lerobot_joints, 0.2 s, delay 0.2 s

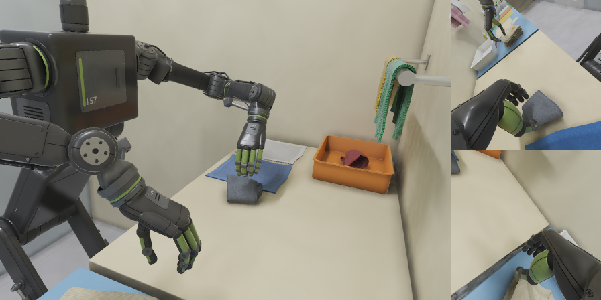R joints 100 70 -116 118 -116 39 -147, 456 -256 929, 1 0 -100, 89 45 1, 34, tips 15 22 124, 21 71 125, 4 71 126, -12 72 121, -27 73 109. L joints 54 58 -58 104 96 -72 -47, 424 214 916, -1 8 -100, -9 99 8, 48, tips 15 -16 125, 21 -79 126, 4 -79 126, -13 -77 122, -29 -82 110. Torso joints 441. Base. Camera 712 -644 1293, -36 87 -34, 92 40 5
{"right_j1.pos": 99.6, "right_j2.pos": 70.0, "right_j3.pos": -116.5, "right_j4.pos": 118.1, "right_j5.pos": -116.1, "right_j6.pos": 39.5, "right_j7.pos": -146.5, "right_grip.pos": 36, "right_thumb_x.pos": 15.1, "right_thumb_y.pos": 21.9, "right_thumb_z.pos": 124.3, "right_index_x.pos": 20.9, "right_index_y.pos": 71.2, "right_index_z.pos": 125.2, "right_middle_x.pos": 3.9, "right_middle_y.pos": 71.3, "right_middle_z.pos": 125.6, "right_ring_x.pos": -12.4, "right_ring_y.pos": 71.8, "right_ring_z.pos": 121.4, "right_little_x.pos": -27.2, "right_little_y.pos": 73.3, "right_little_z.pos": 108.7, "left_j1.pos": 54.5, "left_j2.pos": 58.1, "left_j3.pos": -58.4, "left_j4.pos": 104.4, "left_j5.pos": 96.0, "left_j6.pos": -71.7, "left_j7.pos": -47.1, "left_grip.pos": 50, "left_thumb_x.pos": 15.3, "left_thumb_y.pos": -15.7, "left_thumb_z.pos": 124.6, "left_index_x.pos": 21.1, "left_index_y.pos": -79.2, "left_index_z.pos": 126.0, "left_middle_x.pos": 3.8, "left_middle_y.pos": -79.0, "left_middle_z.pos": 125.7, "left_ring_x.pos": -12.7, "left_ring_y.pos": -77.0, "left_ring_z.pos": 121.9, "left_little_x.pos": -28.6, "left_little_y.pos": -81.9, "left_little_z.pos": 109.9, "t1.pos": 441.0, "forward.pos": 0.0, "left.pos": 0.0, "turn_left.pos": 0.0}

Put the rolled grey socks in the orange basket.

{"right_j1.pos": 99.6, "right_j2.pos": 70.0, "right_j3.pos": -116.5, "right_j4.pos": 118.1, "right_j5.pos": -116.1, "right_j6.pos": 39.5, "right_j7.pos": -146.5, "right_grip.pos": 36, "right_thumb_x.pos": 14.9, "right_thumb_y.pos": 22.0, "right_thumb_z.pos": 124.3, "right_index_x.pos": 20.9, "right_index_y.pos": 70.8, "right_index_z.pos": 125.6, "right_middle_x.pos": 3.9, "right_middle_y.pos": 71.4, "right_middle_z.pos": 125.7, "right_ring_x.pos": -12.4, "right_ring_y.pos": 72.3, "right_ring_z.pos": 121.4, "right_little_x.pos": -27.1, "right_little_y.pos": 73.5, "right_little_z.pos": 108.7, "left_j1.pos": 54.0, "left_j2.pos": 57.4, "left_j3.pos": -58.9, "left_j4.pos": 105.1, "left_j5.pos": 94.7, "left_j6.pos": -70.8, "left_j7.pos": -45.5, "left_grip.pos": 100, "left_thumb_x.pos": 15.2, "left_thumb_y.pos": 11.4, "left_thumb_z.pos": 123.5, "left_index_x.pos": 21.1, "left_index_y.pos": -104.7, "left_index_z.pos": 124.6, "left_middle_x.pos": 3.7, "left_middle_y.pos": -105.5, "left_middle_z.pos": 125.6, "left_ring_x.pos": -12.8, "left_ring_y.pos": -106.4, "left_ring_z.pos": 121.6, "left_little_x.pos": -28.1, "left_little_y.pos": -103.6, "left_little_z.pos": 103.2, "t1.pos": 441.0, "forward.pos": 0.0, "left.pos": 0.1, "turn_left.pos": 0.0}
